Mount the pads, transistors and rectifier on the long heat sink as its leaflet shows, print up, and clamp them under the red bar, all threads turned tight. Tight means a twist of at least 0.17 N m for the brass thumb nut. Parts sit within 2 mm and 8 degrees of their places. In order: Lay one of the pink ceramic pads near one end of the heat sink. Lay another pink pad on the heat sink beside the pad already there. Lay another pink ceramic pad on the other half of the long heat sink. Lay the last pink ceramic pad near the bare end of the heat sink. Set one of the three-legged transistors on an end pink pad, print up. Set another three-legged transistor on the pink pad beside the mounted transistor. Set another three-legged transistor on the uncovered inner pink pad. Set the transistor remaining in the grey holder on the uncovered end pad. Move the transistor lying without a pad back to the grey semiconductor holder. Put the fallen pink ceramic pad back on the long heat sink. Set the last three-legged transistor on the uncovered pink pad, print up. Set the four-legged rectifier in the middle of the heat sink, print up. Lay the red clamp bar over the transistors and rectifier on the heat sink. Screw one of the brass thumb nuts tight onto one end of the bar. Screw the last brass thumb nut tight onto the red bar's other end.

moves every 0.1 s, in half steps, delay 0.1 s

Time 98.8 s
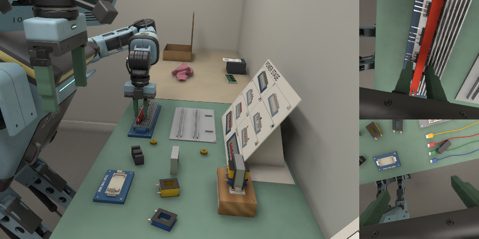C525 R449544370499600500494500400110e383516341 L460617505500600500600500493023e457549581

L503474492500492500500
L510460477500474500500
L520460458500452500519
L530476439500430500500e530470439
L535494426500416500500e534472424
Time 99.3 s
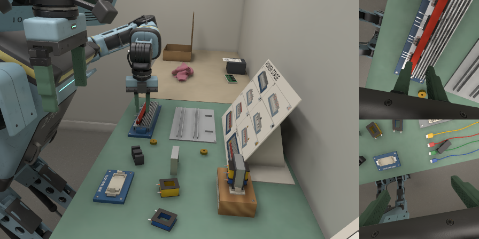C525 R449544370499600500494500400110e383516341 L464608498500600500598500519033e459545577

L537500421500410500500e533476420
L537502421500410500500e529480420
L537506421499410498500
L533520431499420498500
L524546452499444498500
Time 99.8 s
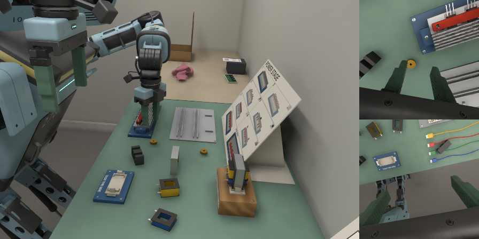C525 R449544370499600500494500400110e383516341 L474609477500600500552500586042e467539554

L514562475500468500500
L505550491498486501500
L501530497
L500512500
hold
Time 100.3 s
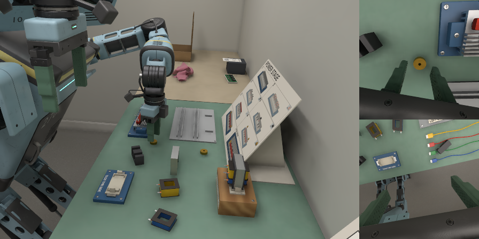C525 R449544370499600500494500400110e383516341 L476621472499600500532500595042e471544546

hold
hold
L499510503
L499520503
L498524501
L500522500501500497479
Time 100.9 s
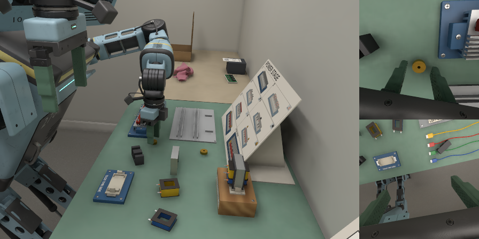C525 R449544370499600500494500400110e383516341 L476624472500600500532500595042e471545546

L500514500
L500504500500500500500
L500500500
L500498500
L500486500e496484500
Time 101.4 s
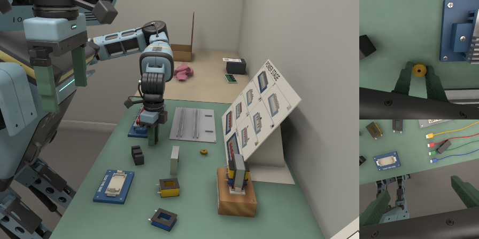C525 R449544370499600500494500400110e383516341 L476626472500600500532500595024e472547545

L500468500
L500440500
L497418503500496500500
L487422516500470500500
L473440530500442500500
